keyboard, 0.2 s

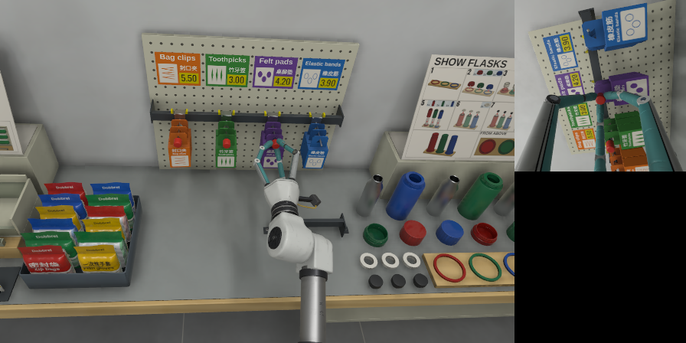R 105 673 752, -7 -3 100, -64 76 -2, 13, tips 0 -13 198, 12 7 199, -10 6 199. Base. Camera 925, 6 72 70, 100 -9 0

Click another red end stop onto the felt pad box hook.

> x11 thumb -1 -19 7 index 31 16 17 middle -29 13 15
